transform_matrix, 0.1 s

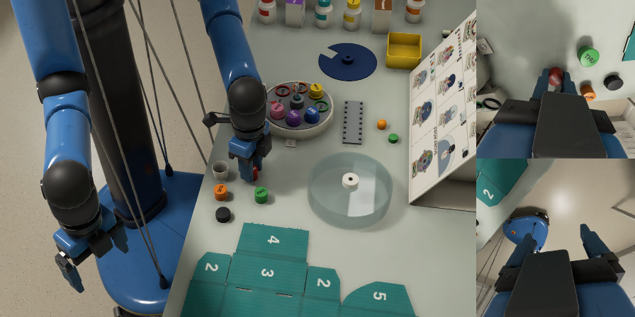R 411 -442 144, 0 0 -100, 0 -100 0, 94. L 410 -30 23, 0 0 -100, 17 -98 0, 28. Base. Camera 1046 -717 1113, -47 48 -75, 75 66 -5
right matrix: 1.000 -0.001 0.000 0.411 -0.001 -1.000 0.000 -0.442 0.000 0.000 -1.000 0.144; gripper: 0.094
left matrix: 0.985 0.173 0.003 0.410 0.173 -0.985 -0.002 -0.030 0.002 0.003 -1.000 0.023; gripper: 0.028
base: 0.000 0.000 0.000

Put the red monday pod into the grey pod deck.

left matrix: 0.985 0.173 0.003 0.410 0.173 -0.985 -0.002 -0.030 0.002 0.002 -1.000 0.030; gripper: 0.024
